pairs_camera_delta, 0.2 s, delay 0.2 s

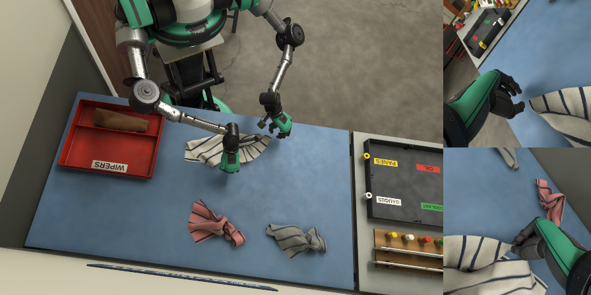R 43 71 1267, -9 10 99, 7 99 -9, 0, tips 14 39 125, 19 51 126, 4 49 125, -13 47 122, -28 49 109. L 237 -63 1321, -16 31 94, -88 -48 1, 20, tips 15 -31 124, 21 -64 125, 4 -67 125, -12 -67 121, -28 -68 109. Base. Camera 2083, 7 -36 -93

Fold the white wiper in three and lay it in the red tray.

R: position x=+3 y=+3 z=-7 rotation rx=-0.8 ry=+0.9 rz=+1.7 thumb thumb_x=+3 thumb_y=+23 thumb_z=-9 index index_x=+0 index_y=-13 index_z=-5 middle middle_x=+1 middle_y=-6 middle_z=-3 ring ring_x=+0 ring_y=+1 ring_z=+0 little little_x=+0 little_y=+0 little_z=+0 | L: position x=-9 y=+2 z=+4 rotation rx=+1.2 ry=-3.5 rz=-4.2 grip=+2 thumb thumb_x=+0 thumb_y=+2 thumb_z=+0 index index_x=+0 index_y=-2 index_z=+1 middle middle_x=+0 middle_y=+1 middle_z=+0 ring ring_x=+0 ring_y=+0 ring_z=+0 little little_x=+0 little_y=+1 little_z=+0 | base forward=+0 left=+0 turn_left=+0.0
